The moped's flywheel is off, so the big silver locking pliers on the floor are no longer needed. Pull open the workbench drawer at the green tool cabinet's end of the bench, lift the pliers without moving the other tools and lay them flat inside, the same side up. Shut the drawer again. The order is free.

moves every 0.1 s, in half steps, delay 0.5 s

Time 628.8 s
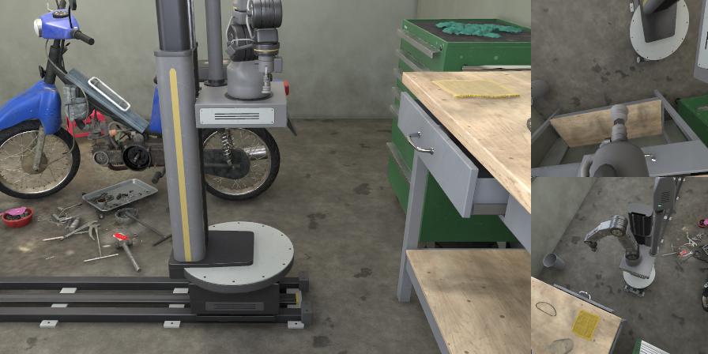C524 R501583575500600500500500600040e490482645

hold
R500502500
R500506500e500506500
R500514500e500514500
R500520500e498522501
R500524500e498526501
R500530500e501532502
R500536500e500538500
R500542500e500540497
R499548498e503540495
R500548500e502540496
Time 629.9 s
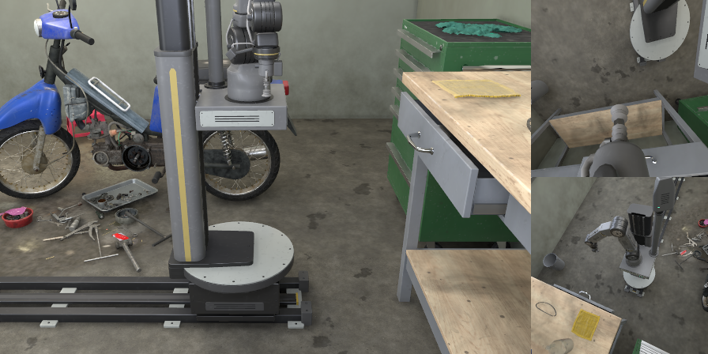C524 R501586575500600500500500600040e490485645

R500544500e499540498
R500542500e500540500
R501540502e501540502
R501538502e500540503
R500540500e500540500
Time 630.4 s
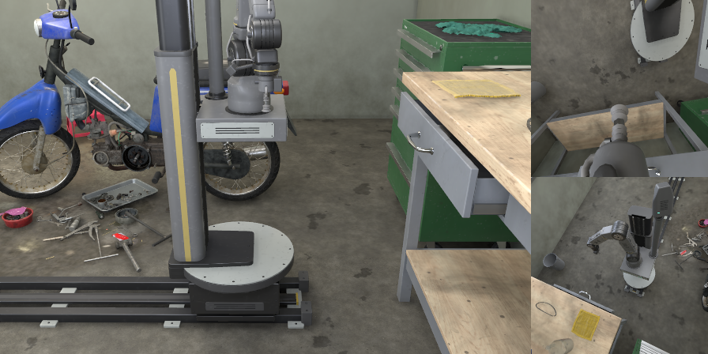C524 R501597575500600500500500600040e490495644

R500538500e498540501
R500538500e498540501
R499540498e500540500
R500540500e500540500
R500538500e501540502
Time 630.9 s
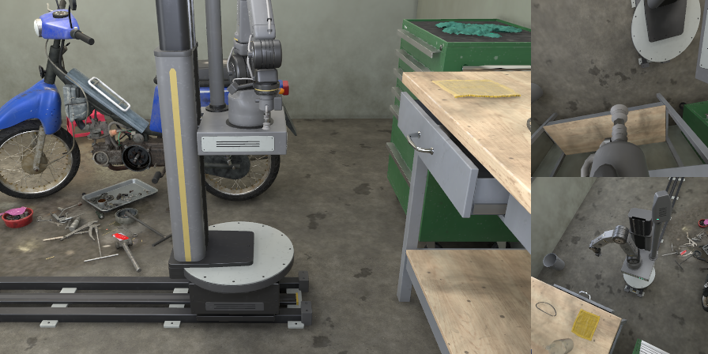C524 R501609575500600500500500600040e490507644

R500540500e500540500
R500540500e500540500
R500538500e500540500
R500538500e498540501
R500542500e500540500
